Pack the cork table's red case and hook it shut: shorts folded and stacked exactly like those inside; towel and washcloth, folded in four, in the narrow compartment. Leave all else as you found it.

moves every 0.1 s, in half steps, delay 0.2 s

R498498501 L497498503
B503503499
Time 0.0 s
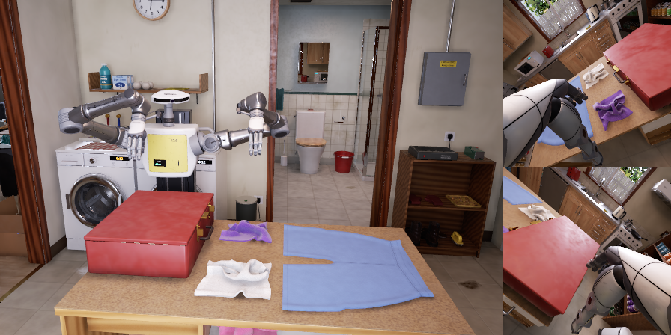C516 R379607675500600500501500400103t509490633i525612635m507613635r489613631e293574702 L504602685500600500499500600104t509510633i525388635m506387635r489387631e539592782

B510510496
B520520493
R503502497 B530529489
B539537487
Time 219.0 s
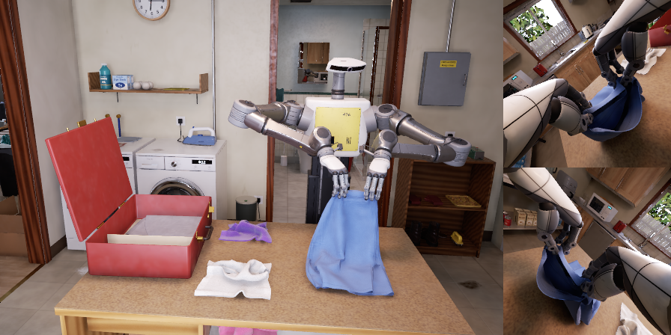C516 R586625602509599489530487406000t519552632i527566637m507563638r488553631e493558666 L614626599490599490538513592000t519447630i527435636m507437636r489443632e714593651

R492498471t504533479 L492496469t503472483 B483502500
R492498469t504533479 L494498469t503472483e484494489 B482502500
R494496469t504533479 L494498469t503472483e486492490 B482502501
R495496467t504533479 L495498467t503472483 B482502501
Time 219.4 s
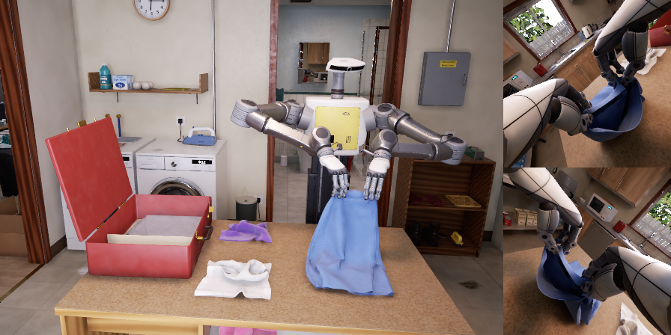C516 R586625602509599489530487406000t519552632i527566637m507563638r488553631e495558672 L613626599490599490538513591000t519447630i527435636m507437636r489443632e712592656

R492498469t504533479 L493496467t503472483 B482502501
R493498467t504533479 L493498467t503472483 B482502500
R493498467t504533479e515498490 L492498469t503472483 B482502500
R492496469t504533479e515498490 L492496469t503472483 B482502500
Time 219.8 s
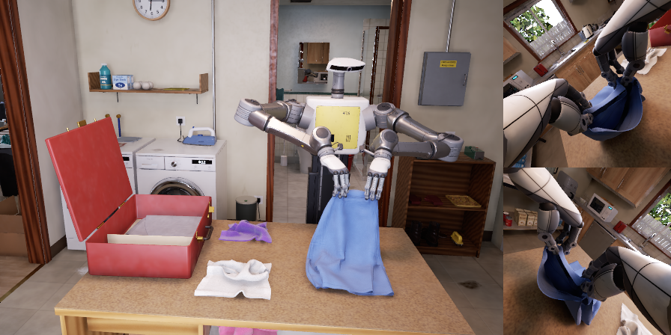C516 R586625602509599489530487406000t519552632i527566637m507563638r488553631e499558677 L614626599490599490538513592000t519447630i527435636m507437636r489443632e711591662

R494496469t504533479e515500490 L495496467t503472483 B482502501
R494496469t504533479e518502488 L494498469t503472483 B482501501
R492496469t504533479e517498490 L494498469t503472483 B482501500
R492496471t504533479 L494498469t503472483 B483502500
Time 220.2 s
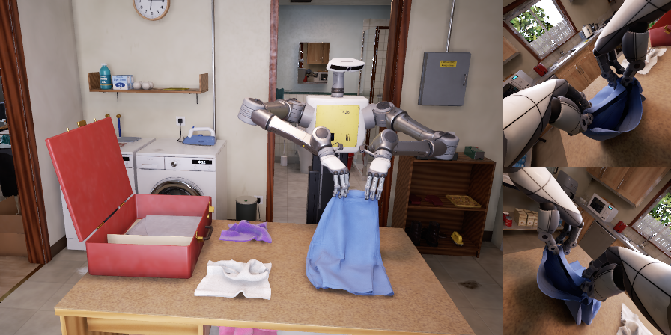C516 R587625602509599489530487406000t519552632i527566637m507563638r488553631e502558682 L614626599490599490538513592000t519447630i527435636m507437636r489443632e709590666

R492498471t504533479 L493496471t503472483 B483502500
R495496472t504533479 L495496472t503472483 B484502501
R495498474t504533479 L495498474t503472483 B484501501
R492496475t504533479 L495498474t503472483 B485502500
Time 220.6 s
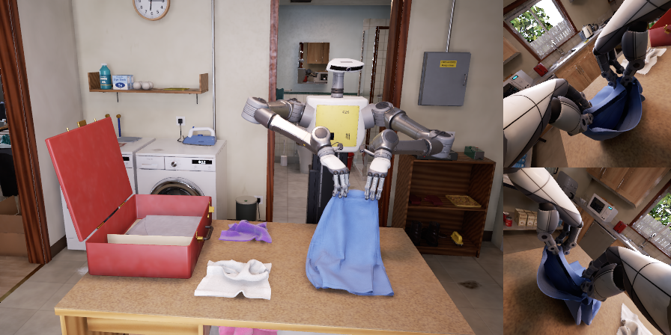C516 R587625602509599489531487406000t519552632i527566637m507563638r488553631e507557688 L614626599490599490538513592000t519447630i527435636m507437636r489443632e706590673

R494496476t504533479 L494496476t503472483 B486501500
R494498476t504533479 L494496478t503472483 B487501500
R496498478t504533479 L496498478t503472483 B487501501
R495498480t504533479 L496498478t503472483 B488502500
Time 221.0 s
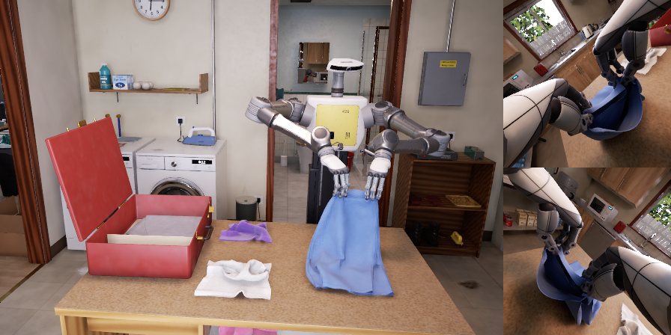C516 R587624602509599489531487406000t519552632i527566637m507563638r488553631e510557692 L614626599490599490538513592000t519447630i527435636m507437636r489443632e704589676

R497496482t504533479 L497498482t503472483 B489501500
R496496484t504533479e520498489 L498496485t503472483 B490501500
R496498484t504533479e517498492 L498498485t503472483 B490501501
R497496487t504533479e517498492 L497496487t503472483 B491501500
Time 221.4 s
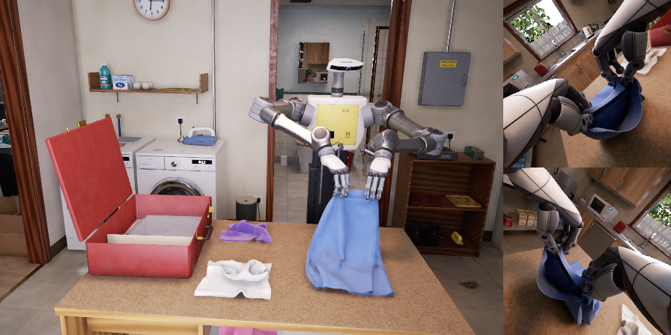C516 R587625602509599489531487406000t519552632i527566637m507563638r488553631e514557696 L615626599490599490537513592000t519447630i527435636m507437636r489443632e702589681

R496498491t504533479 L499498489t503472483 B493501500
R496496493t504533479 L496496491t503472483 B494501500
R498500493t504533479 L498498493t503472483 B495500500
R500498494t504533479 L499498496t503472483 B496500500
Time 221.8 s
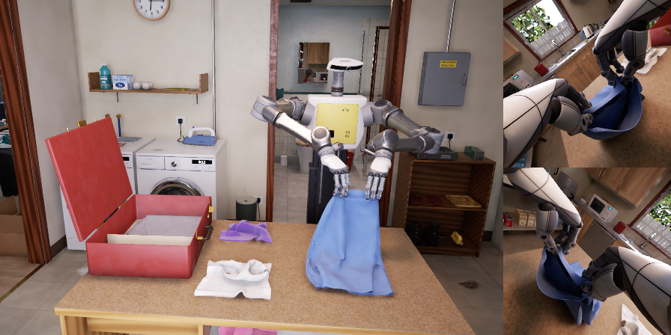C516 R587624603509599489531487406000t519552632i527566637m507563638r488553631e517557698 L615626599490599490537514592000t519447630i527435636m507437636r489443632e700588683

R499496498t504533479 L499496498t503472483 B497500500
Rt504533479 Lt503472483
Rt504533479 L502498501t503472483
Rt504533479 Lt503472483
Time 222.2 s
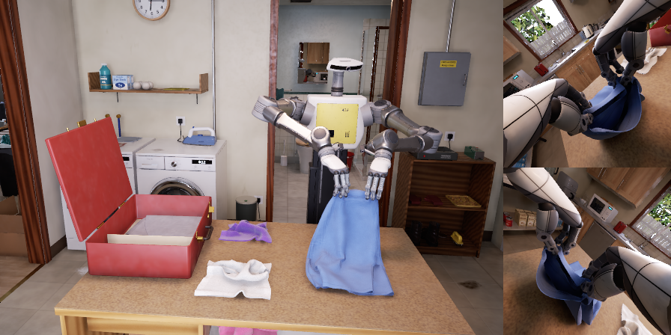C516 R587625603509599489531487406000t519552632i527566637m507563638r488553631e518557699 L615626600490599489537514592000t519447630i527435636m507437636r489443632e699588684

Rt504533479 Lt503472483
Rt504533479 Lt503472483
Rt504533479 Lt503472483
Rt504533479 Lt503472483
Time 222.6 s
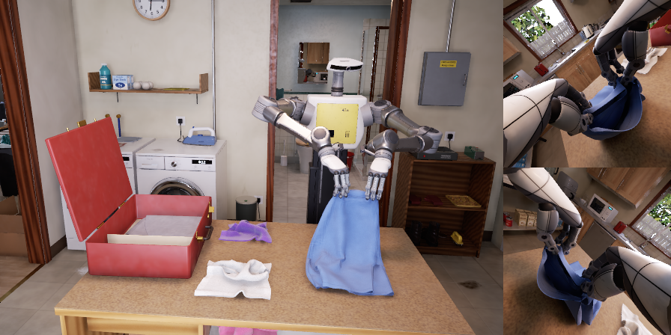C516 R587625602509599489531487406000t519552632i527566637m507563638r488553631e518557699 L615626599490599489537514592000t519447630i527435636m507437636r489443632e699588684

Rt504533479 Lt503472483
Rt504533479 Lt503472483
Rt504533479 Lt503472483
Rt504533479 Lt503472483
Rt504533479 Lt503472483
R501504513498500499500t504533479 L501504513t503472483
R502518530496500499500t504533479 L502516530496500501500t503472483
R502530544494500498500t504533479 L505528543493500502500t503472483
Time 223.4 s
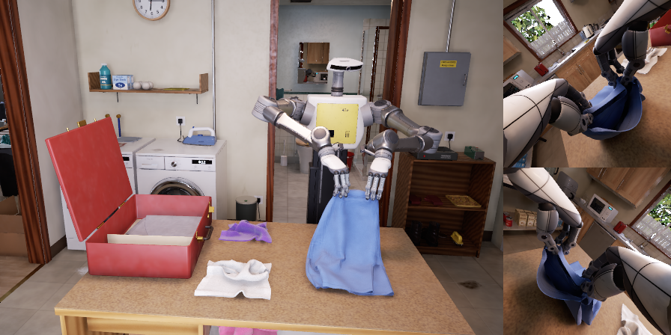C516 R587625603509599488531486406000t519552632i527566637m507563638r488553631e517557699 L615626600490599489537514592000t519447630i527435636m507437636r489443632e700588684

R503532549494500498500t504533479 L503532549t503472483
R501532548494502498500t504533479 L503532549495500503500t503472483
R501532548494502498500t504533479 L504530547495502503500t503472483
R502532546495500496500t504533479 L504532547495502503500t503472483
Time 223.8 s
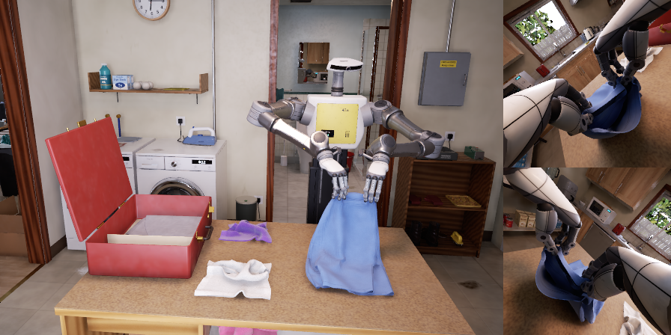C516 R588631612510598484530482406000t519552632i527566637m507563638r488553631e510565702 L615632608488598485537518591000t519447630i527435636m507437636r489443632e706596688

R504532547495500496500t504533479e480540513 L502532546495500503500t503472483
R504532547494500498500t504533479 L502534546495500503500t503472483
R501532548494500498500t504533479 L504532547495500503500t503472483e517532521
R504530547494500498500t504533479 L504530547495502503500t503472483
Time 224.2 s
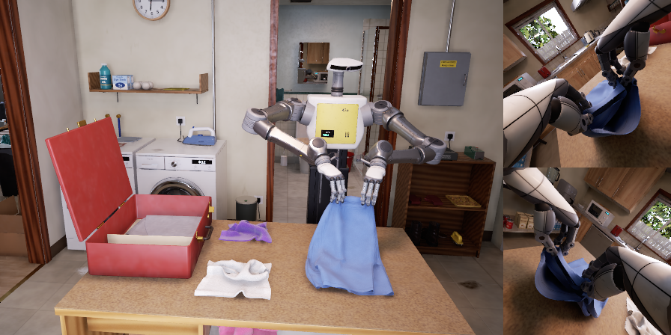C516 R588638620512597480529477407000t519552632i527566637m507563638r488553631e504574706 L616639617486597481537523590000t519447630i527435636m507437636r489443632e711604693

R503532549496500499500t504533479 L504530547495502503500t503472483
R504532547494500498500t504533479 L504534547496500501500t503472483
R502532546494500498500t504533479 L504532547494500500500t503472483
R502532546495500496500t504533479 L502532546493500502500t503472483
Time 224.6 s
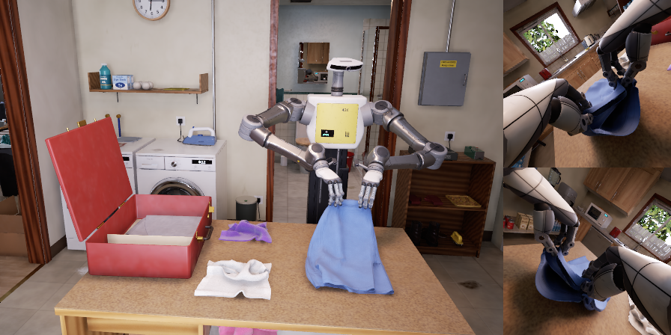C516 R589644628512596476529474408000t519552632i527566637m507564638r488553631e501580709 L616645625485596478537526589000t519447630i527435636m507437636r489443632e714609697

R502532546495500496500t504533479 L504532547495500503500t503472483
R504530545494500498500t504533479e491538518 L504532545495500503500t503472483
R506530545494500498500t504533479e495540517 L505530543493502502500t503472483
R505530543492500498500t504533479e494544521 L505530543493502502500t503472483
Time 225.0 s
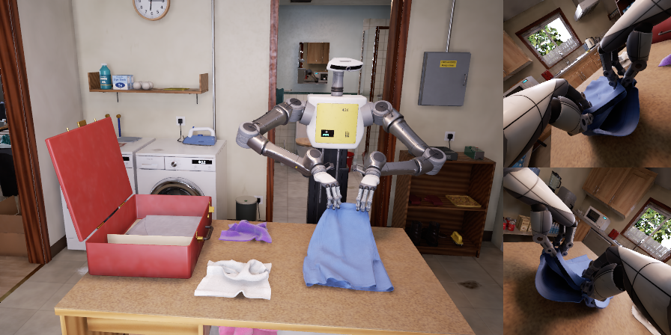C516 R589652638514595472528469409000t519552632i527566637m507564638r488553631e497592715 L617653635483595473536531588000t519447630i527435636m507437636r489443632e717619704

R505530543492500498500t504533479e494546523 L505530543493500504500t503472483
R505530541492500498500t504533480e496544524 L505528543493500504500t503472483
R505530541493500496500t504533480e497544524 L505528541493500502500t503472483
R505530543492500498500t504533479 L505530541493500502500t503472483
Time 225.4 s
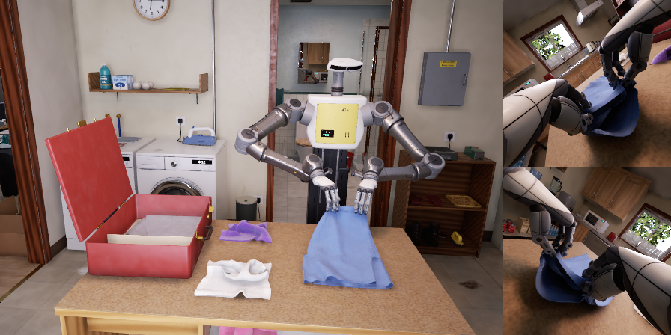C516 R590658646516593467527464411000t519552632i527566637m507564638r488553631e495601719 L618659643481593468536537586000t519447630i527435636m507437636r489443632e720627712

R505530543494500498500t504533479 L505532543493500502500t503472483e509532536
R505528543494500498500t504533480 L505530543493500504500t503472483e510528538
R505528543492500498500t504533480 L505528541493500504500t503472483
R505522535t504533480 L505522533495500503500t503472483
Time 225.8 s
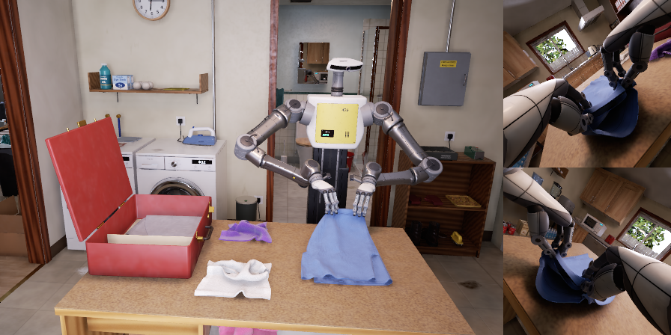C516 R591664654517591462527459413000t519552632i527566637m507564638r488553631e494609725 L619665651479591464535541584000t519447630i527435636m507437636r489443632e722634720

Rt504533479 Lt503472483
R501502504t504533479 L501502504t503472483
Rt504533479 Lt503472483
Rt504533480 L499498502t503472483
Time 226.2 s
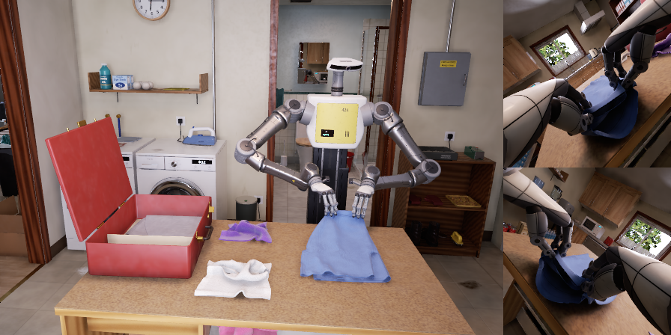C516 R592667658517590460526457414000t519552632i527566637m507564638r488553631e494614728 L619668655478590462535544583000t519447630i527435636m507437636r489443632e723637725

R499496502498500499500t504533480 Lt503472483
Rt504533480 Lt503472483
Rt504533479 Lt503472483
Rt504533479 Lt503472483
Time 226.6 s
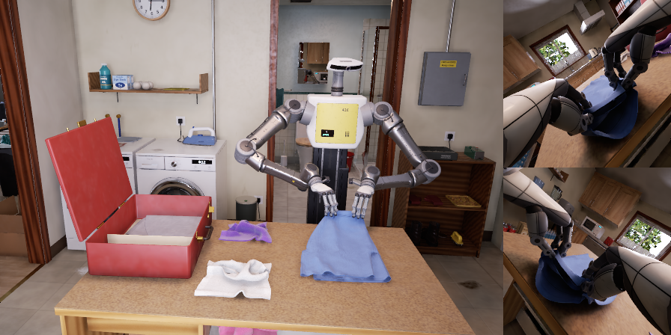C516 R592667658518590459526456414000t519552632i527566637m507564638r488553631e494614728 L619668655478590462535544583000t519447630i527435636m507437636r489443632e723637725

Rt504533480 L499498502t503472483
Rt504533480 Lt503472483
Rt504533480 Lt503472483
R501498504t504533479 L501498504t503472483
R502506515498500499500t504533479 L502506515498500501500t503472483
R503514526496498499500t504533480 L503514526496498501500t503472483
R502518532t504533480 L504518532496498501500t503472483
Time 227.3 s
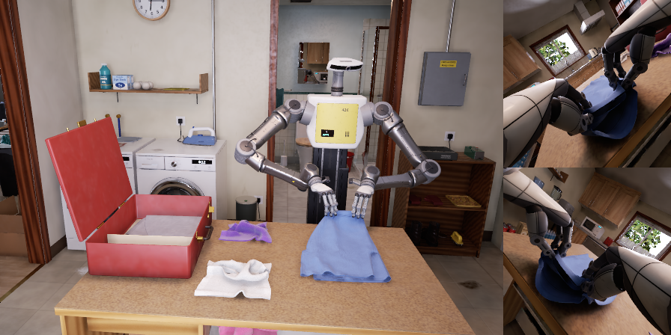C516 R592668659518590459526456414000t519552632i527566637m507564638r488553631e494615729 L619669656478590461535544583000t519447630i527435636m507437636r489443632e723637725

R502516532497498497500t504533480e498516516 L504518532495498503500t503472483
R502518532497498497500t504533479 L504520532t503472483
R502518530496498499500t504533479 L504520532498498501500t503472483
R504518530496498499500t504533480 L502518532496498501500t503472483
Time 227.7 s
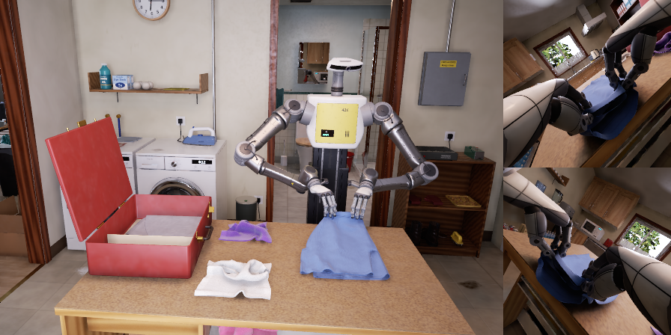C516 R592671664519588457527453416000t519552632i527566637m507564638r488553631e494618732 L620672661478588459533547582000t519447630i527435636m507437636r489443632e723641731

R504518530t504533480 L503518534496498501500t503472483e503514528
R502518532496498499500t504533479 L503518534495498503500t503472483
R502516530t504533479 L504518530t503472483
R503510519498498499500t504533480 L501512519t503472483
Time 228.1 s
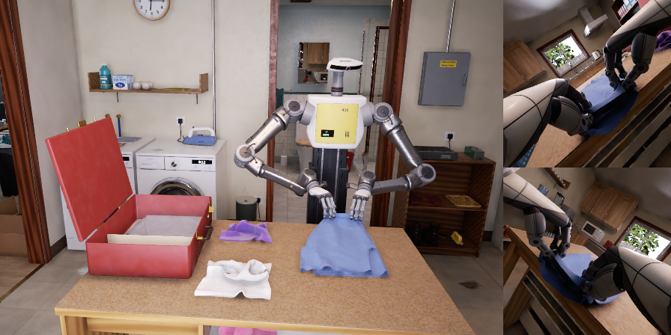C516 R593676671521587455528451417000t519552632i527566637m507564638r488553631e493623738 L620677668477587456531550581000t519447630i527435636m507437636r489443632e724646739

R502502509t504533480 L500502508t503472483
Rt504533479 Lt503472483
Rt504533479 Lt503472483
Rt504533479 Lt503472483
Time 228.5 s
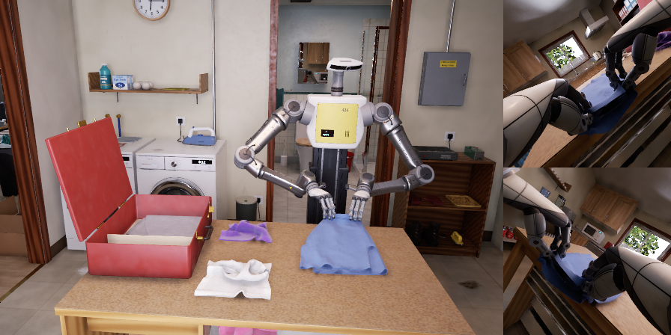C516 R593677673521587455528450418000t519552632i527566637m507564638r488553631e493625740 L620678670477586455531550581000t519447630i527435636m507437636r489443632e723647741

Rt504533480 L501498502t503472483
Rt504533480 Lt503472483
Rt504533479 L502500501t503472483
Rt504533479 Lt503472483
Rt504533479 Lt503472483
Rt504533480 Lt503472483
Rt504533480 Lt503472483
Rt503529483i494472487m499484491r500502501 Lt502476486i494524489m499512494r500499500
Rt500509494i496486493m499494494r500509501 Lt499494496i496511495m499503497r500492500
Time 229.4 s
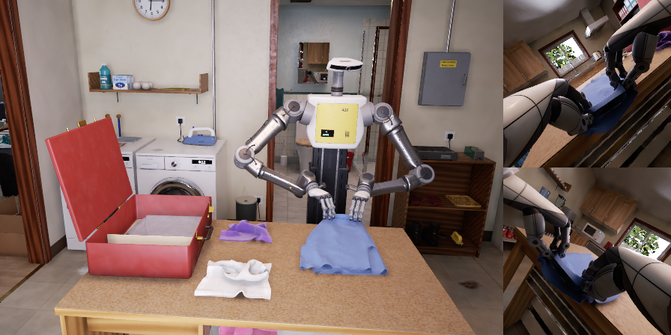C516 R593677673521587455528450418000t519552632i527566637m507564638r488553631e493625740 L621678670477586455531550581000t519447630i527435636m507437636r489443632e724647741

Rt497485501i498502497m500506497r500519501 Lt496517503i501498498m499493499r500485500
Rt496476503i498507498m500509498r500514500 Lt496525504i504493499m500489500r500489499
Rt496476503i499509500m500510500r500509499 Lt495526504i502491500m500489501r500491500
Rt498486501r500505499 Lt498513502m500495501r500495500
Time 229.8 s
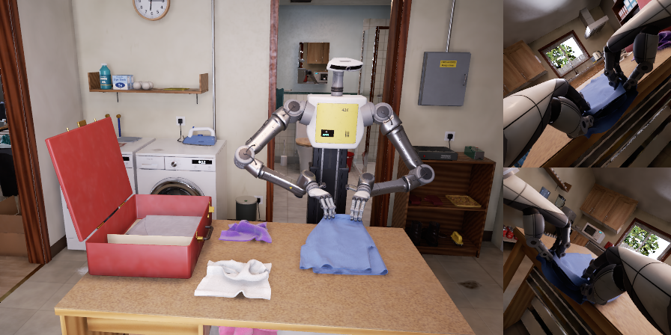C516 R593677673521587455528450418013t517539633i525568635m507569635r488569632e493625740 L621678670477586455531550581013t517461633i524432634m506431634r489431631e724647741

Rt499497500i500502500m500501500 Lt499503500i500498500
Ri500499500 Lt500498500m500501500
hold
Rt500501500
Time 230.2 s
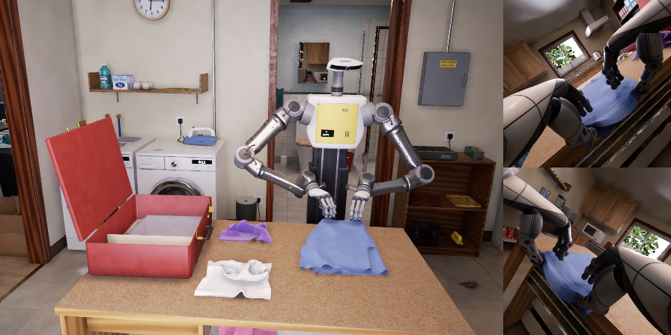C516 R593677673521587455528450418030t515527634i525574635m506574635r488574631e493625740 L621678670477586455531550581031t515473634i525426635m506426635r489426631e724647741

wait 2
R502496509t500499500i500502500m500502500r500502500 L501496511t500502500i500499500m500498500r500498500
R503494518 L503494519i500498500
R504492524t500497500i500503500m500503500r500503500e497500503 L504492524t500503500i500497500m500497500r500497500
R502490523t500499500i500501500m500501500r500501500e498498501 L502490523i500498500
R502490521t499497500i500503500m500503500r500503500e495498503 L502490521t500503500i500497501m500497500r500497500
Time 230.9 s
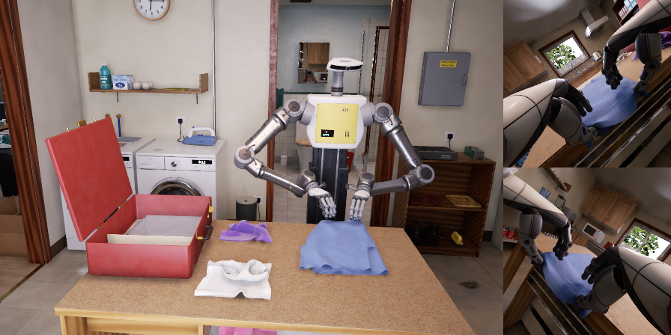C516 R593677675521587455528450418032t515526634i525575636m506575635r488576631e493625741 L621678673477587455531550581034t514474634i525424635m506424635r489424631e724647743

R502492521t500499500i500501500m500501500r500501500e496500505 L502490521t500501500i500499500m500499500r500499500
R500488521t499496500i500504500m500504500r500504500e495498505 L505488520t499503500i500497500m500497500r500497500
R499482518t500499500i500501500m500501500r500501500 L506484516t500501500i500499500m500499500r500499500
R494474513t499497500i500503500m500503500r500503500 L509474511t500503500i500497500m500497500r500497500
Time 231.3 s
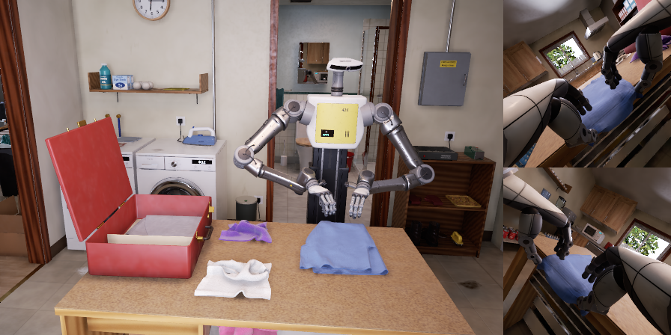C516 R593675679521587455528450418037t514524634i525578636m506578635r488578631e492625742 L622676677477586455531550581039t514477634i525422635m506422635r489421631e726647745

R490466508t500499500i500501500m500501500r501501500 L513466506t500501500i500499500m500499500r500499500e515484490
R484458504t500497500i500502500m500502500r501502500 L516458500t500503500i500498500m500498500r500498500e517480484
R483454502t500499500r500501500 L518452497t500501500i500499500e517478482
R483452502t500498500i500502500m500502500r500502500 L518450497t500502500i500498500m500498500r500498500e517478482
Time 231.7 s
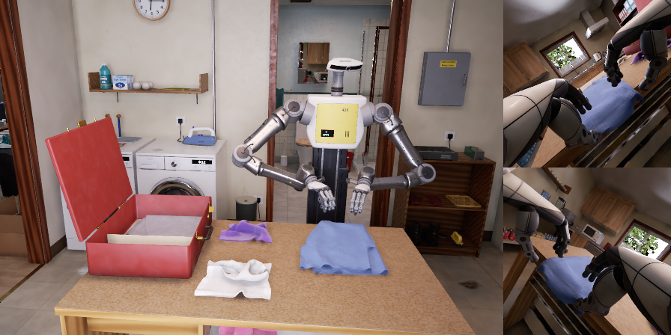C516 R592669681521587455528450418043t514521634i525581636m507581635r489581631e489621742 L624671679477586455531550581043t514479634i525419635m506419635r489419631e729645744

R481452501i500501500m500501500r500501500 L518450497i500499500m500499500e517478482
R478452498t500498500i500502500m500502500r500502500 L519452491t500502500i500498500m500498500r500498500e518476480
R472450490 L519450484i500499500m500499500r500499500e516472473
R458450478510508501500 L521448470507494496500e508466455
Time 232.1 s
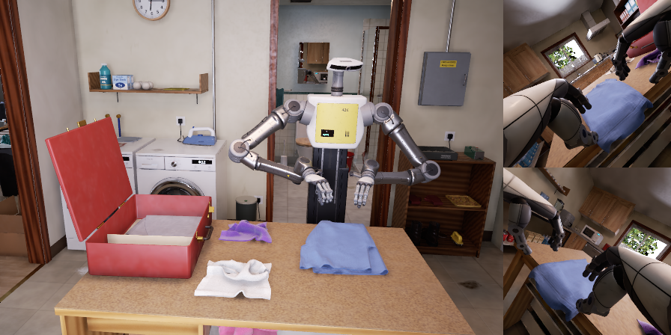C516 R588660681521587455528450418046t513519634i525582636m507582635r489583631e484614742 L627661677477586455531550581047t513481634i525417635m506417635r489417631e732640741

R448448469518516503500 L524448459517490492500e499458435
R440448463524522504500 L525446449523488492500e496448424
R435448459523522506500 L526446445523488492500e496442424
R431446456523522506500 L526444443523488492500
